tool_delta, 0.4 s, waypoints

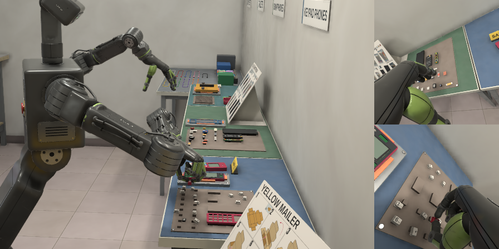R 24 576 1522, -2 97 -23, 99 -1 -14, 0, tips 17 35 106, 19 56 108, 7 44 65, -10 41 58, -22 41 52. L -101 361 2013, 0 100 0, -95 0 -31, 96, tips 15 12 123, 21 -106 124, 4 -106 125, -13 -107 122, -28 -104 102. Base. Camera 1505, 1 24 97, 100 -3 0

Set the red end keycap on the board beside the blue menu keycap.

R608519475499500497501t500504498i501497498m500500501r500500500l501499500 L499500500500500500500 B500500500
